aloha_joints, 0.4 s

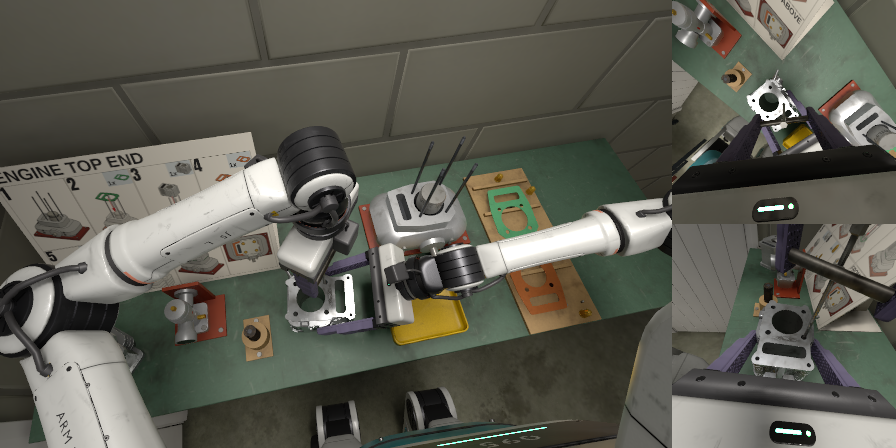R joints 81 26 -110 113 -122 20 17, 358 129 64, 6 79 -61, 100 -8 -1, 98. L joints 84 35 -69 114 -87 108 -44, 387 125 190, 0 -1 -100, 83 -55 0, 83. Torso joints 331. Base. Camera 204 136 708, 44 -7 -90, -14 -99 1
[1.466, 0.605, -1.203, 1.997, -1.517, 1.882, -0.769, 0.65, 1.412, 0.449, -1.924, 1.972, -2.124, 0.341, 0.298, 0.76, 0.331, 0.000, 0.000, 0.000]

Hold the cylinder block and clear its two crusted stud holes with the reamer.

[1.448, 0.602, -1.205, 1.999, -1.538, 1.885, -1.196, 0.57, 1.409, 0.455, -1.922, 1.976, -2.129, 0.336, 0.297, 0.69, 0.331, 0.000, 0.000, 0.000]
